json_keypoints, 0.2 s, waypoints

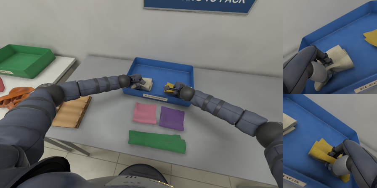R 638 -121 36, 19 11 -98, 98 -8 18, 2, tips 16 40 123, 21 57 125, 4 57 125, -13 54 122, -28 56 109. L 655 110 44, 16 -25 -95, -98 8 -19, 7, tips 15 -35 124, 21 -57 126, 4 -57 125, -13 -53 122, -28 -54 109. Base. Head 10 52. Camera 124 13 641, 60 11 -79, 17 -98 0
{"right": {"points": [615.6, -133.6, 152.7, 627.8, -119.8, 33.6, 648.9, -121.5, 37.5], "thumb": [15.6, 40.0, 123.0], "index": [20.9, 56.6, 125.5], "middle": [4.3, 56.6, 125.0], "ring": [-12.9, 54.2, 121.8], "little": [-27.5, 55.8, 109.3]}, "left": {"points": [635.5, 140.6, 158.5, 641.6, 111.3, 41.5, 668.2, 109.3, 46.6], "thumb": [15.1, -34.9, 124.4], "index": [21.1, -56.8, 125.8], "middle": [3.8, -57.5, 125.1], "ring": [-13.0, -52.7, 121.5], "little": [-27.7, -54.5, 109.3]}, "base": [0.0, 0.0, 0.000], "head": [0.175, 0.909]}

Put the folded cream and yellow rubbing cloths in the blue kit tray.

{"right": {"points": [627.0, -130.0, 154.0, 616.7, -118.8, 33.4, 655.2, -121.6, 36.0], "thumb": [14.6, 30.0, 124.5], "index": [20.9, 63.2, 125.4], "middle": [4.1, 63.8, 125.3], "ring": [-12.8, 64.4, 121.5], "little": [-28.0, 65.4, 109.3]}, "left": {"points": [645.8, 130.8, 160.2, 630.3, 111.1, 40.9, 672.7, 107.7, 43.6], "thumb": [14.9, -27.5, 124.4], "index": [21.0, -66.5, 125.1], "middle": [3.8, -65.2, 125.1], "ring": [-12.4, -64.9, 121.5], "little": [-27.2, -66.9, 109.3]}, "base": [0.0, 0.0, -0.001], "head": [0.177, 0.909]}
